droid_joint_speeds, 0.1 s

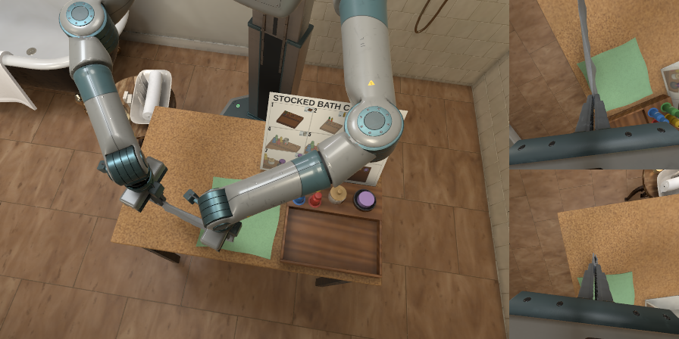R joints 81 1 -99 54 -91 78 -40, 719 32 982, -1 0 -100, -100 -6 1, 4. L joints 84 33 -102 76 89 -74 -43, 706 251 982, -1 0 -100, -100 -7 1, 4. Torso joints 870. Base. Camera 824 390 1858, -34 -17 -92, -49 87 2

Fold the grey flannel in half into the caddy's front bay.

[-0.02, -0.14, 0.01, -0.18, 0.01, 0.03, 0.05, 1.00, -0.02, 0.03, 0.04, -0.13, 0.02, -0.03, -0.26, 1.00, 0.000, 0.000, 0.000, 0.00]
